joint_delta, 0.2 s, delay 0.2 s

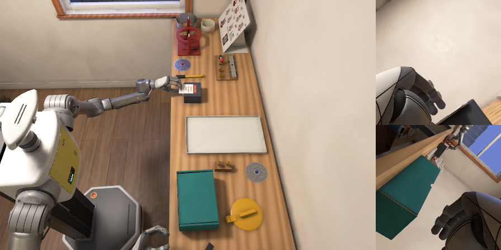R joints -20 43 -18 122 -4 12 -53, 507 -293 1002, 100 -4 7, 3 100 9, 29, tips 15 28 134, 24 73 135, 7 73 135, -12 75 132. L joints -1 35 15 69 -26 34 60, 604 616 939, 86 -7 -50, -50 4 -87, 30, tips 15 -27 134, 25 -74 135, 6 -74 135, -12 -75 131. Torso joints 795. Base. Camera 583 -502 2194, 4 55 -83, 100 -7 0

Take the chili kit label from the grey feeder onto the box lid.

R500500500500500500500499t500500500i500500500m500500500r500500500 L517501493485500497496499t500500501i501500500m500500500r500500500 B500500500
